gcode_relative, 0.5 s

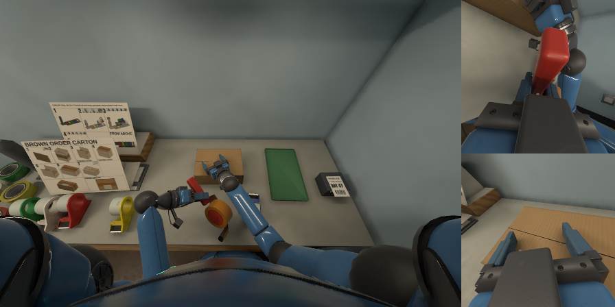R 592 101 121, 82 46 -34, 49 -87 0, 94. L 362 116 178, 34 -71 -61, -5 -66 75, 26. Base. Head 0 52. Camera 102 0 814, 62 0 -79, 0 -100 0

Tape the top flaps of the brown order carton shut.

T2 G91 G1 X23.8 Y17.0 Z30.2 A5.2 B-5.3 C-1.6 S0.0
